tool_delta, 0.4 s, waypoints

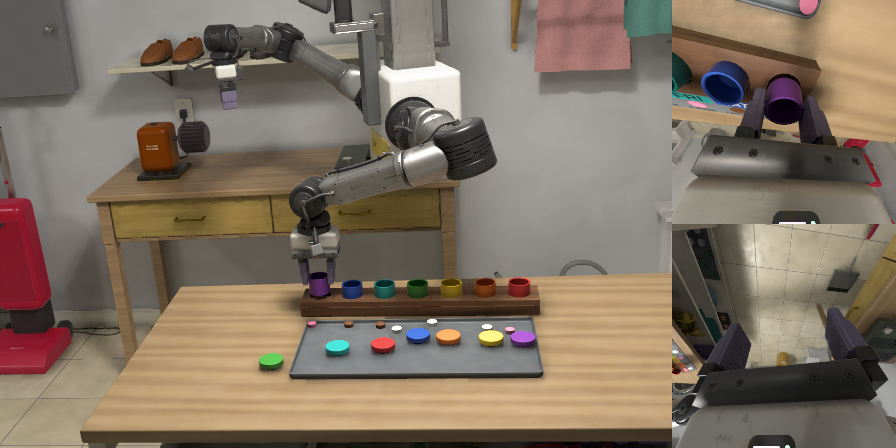R -332 432 2343, 0 100 0, -18 0 98, 94. L -92 685 1649, 0 100 0, -99 0 12, 42. Base. Camera 763, -3 33 94, 100 8 0

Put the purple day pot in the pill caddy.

L500500515500500500495 B500500500
